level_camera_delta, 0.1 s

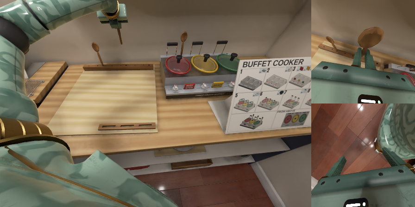R 279 901 -245, -13 97 -22, -87 0 49, 110. L -186 172 643, -13 61 78, 99 1 16, 12. Base. Head 30 50. Camera 1310, 0 77 64, 100 0 0

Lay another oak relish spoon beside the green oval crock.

R501501500500500500500 L503500500500500500497 B514484480
